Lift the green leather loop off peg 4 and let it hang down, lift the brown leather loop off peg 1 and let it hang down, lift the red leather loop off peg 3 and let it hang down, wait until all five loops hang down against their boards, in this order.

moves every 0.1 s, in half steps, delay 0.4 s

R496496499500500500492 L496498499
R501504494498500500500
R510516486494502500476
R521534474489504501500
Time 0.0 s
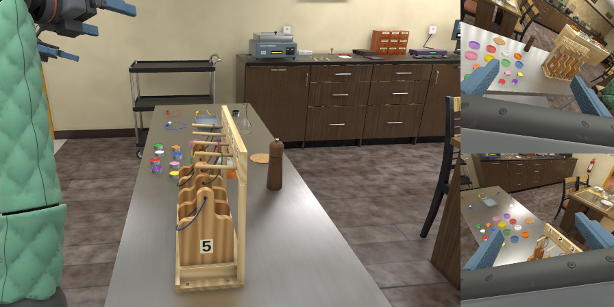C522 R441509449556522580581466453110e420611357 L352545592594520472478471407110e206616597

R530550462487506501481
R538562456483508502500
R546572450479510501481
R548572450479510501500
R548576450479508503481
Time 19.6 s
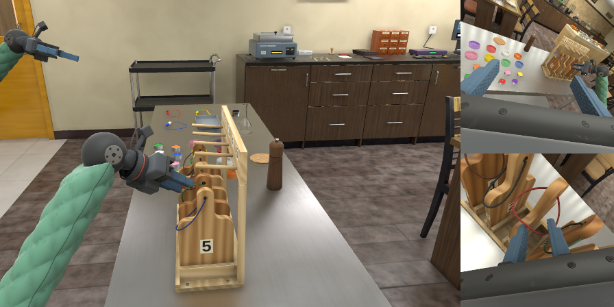C522 R474602446568557547574447458030e380652343 L352545592594520472478471407110e206616597

hold
hold
hold
hold
hold
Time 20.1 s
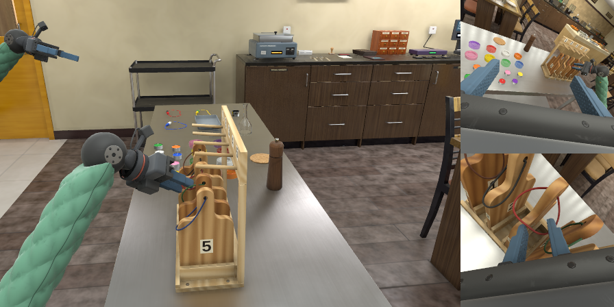C522 R474602446568557547574447458030e380652343 L352545592594520472478471407110e206616597

hold
hold
hold
hold
hold
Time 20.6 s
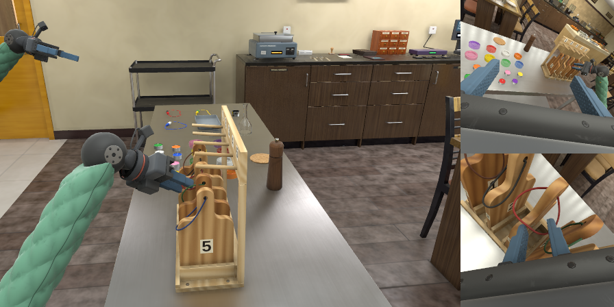C522 R474602446568557547574447458030e380652343 L352545592594520472478471407110e206616597

hold
hold
hold
hold
hold
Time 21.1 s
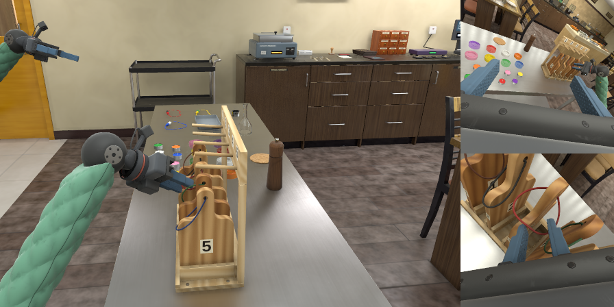C522 R474602446568557547574447458030e380652343 L352545592594520472478471407110e206616597

hold
hold
hold
hold
hold
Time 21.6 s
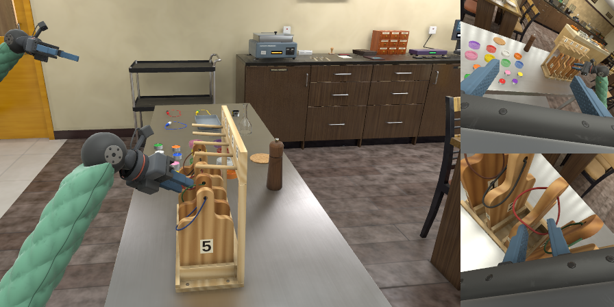C522 R474602446568557547574447458030e380652343 L352545592594520472478471407110e206616597

hold
hold
hold
hold
hold
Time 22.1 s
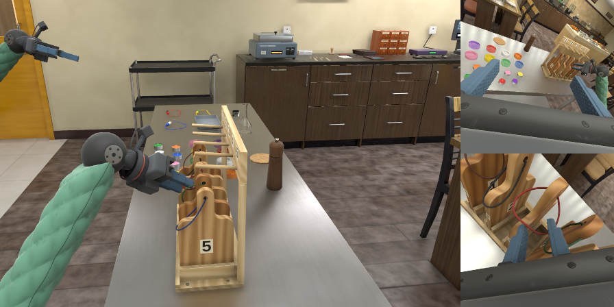C522 R474602446568557547574447458030e380652343 L352545592594520472478471407110e206616597

hold
hold
hold
hold
R481494493
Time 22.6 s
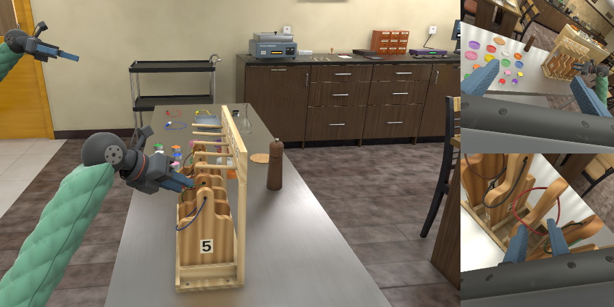C522 R474602446568557547574447458030e380652343 L352545592594520472478471407110e206616597

R464492487
R447484483
R435470480500500498524
R435448482
R440426485500500500540
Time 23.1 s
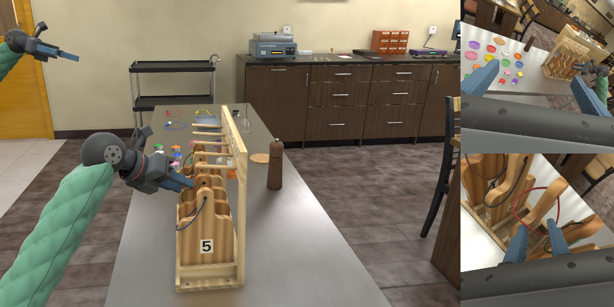C522 R474602446568557547574447458030e379652342 L352545592594520472478471407110e206616597

R447416489500500502540
R454412493500500500540
R460418494500498500527
R467426494
R474444496500500500500
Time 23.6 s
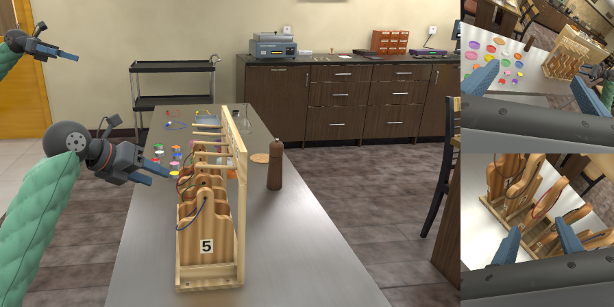C522 R458592441568556547573447458065e378651339 L352545592594520472478471407110e206616597

R482462498
R490480500
R496490499
hold
hold
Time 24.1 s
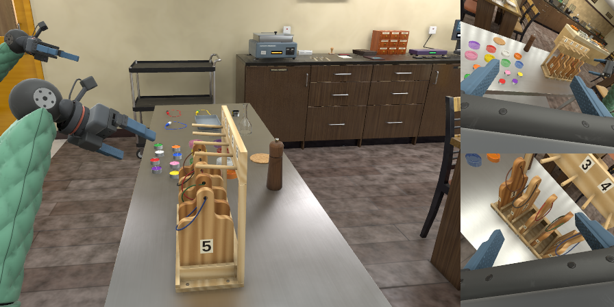C522 R449573439568557547574447458110e390641340 L352545592594520472478471407110e206616597

hold
hold
hold
hold
hold
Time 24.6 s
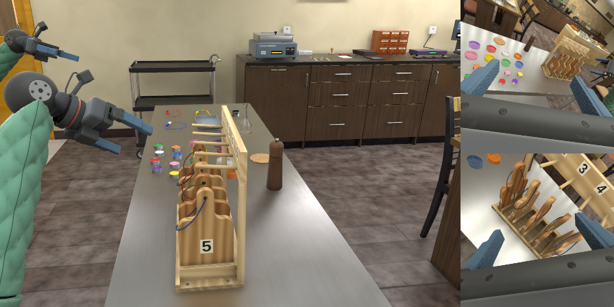C522 R448571439568557547574447458110e392639340 L352545592594520472478471407110e206616597

hold
hold
hold
hold
hold
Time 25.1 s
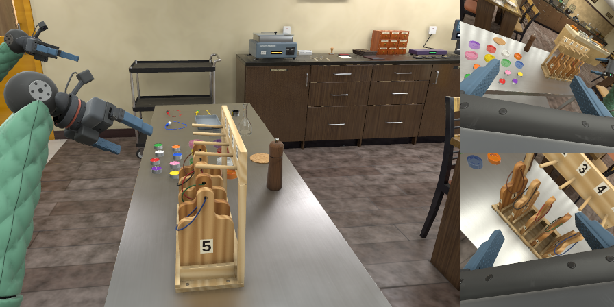C522 R448571439568557547574447458110e392639340 L352545592594520472478471407110e206616597

hold
hold
hold
hold
hold
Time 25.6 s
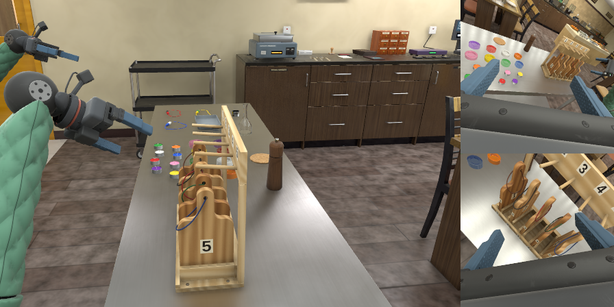C522 R448571439568557547574447458110e392639340 L352545592594520472478471407110e206616597

hold
hold
hold
hold
hold
